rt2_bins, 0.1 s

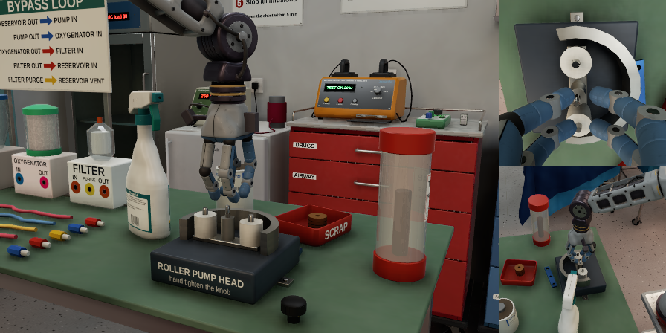R 663 -221 143, 0 -1 -100, 100 0 0, 14, tips 18 -15 146, 18 15 147, -18 14 146, -18 -15 146. Base. Camera -42 -624 352, 87 45 -20, 46 -89 0

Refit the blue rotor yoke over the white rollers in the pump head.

0 128 128 128 128 128 128 224 128 128 128 128 128 128 128 128 128 128 128 128 128 128 128
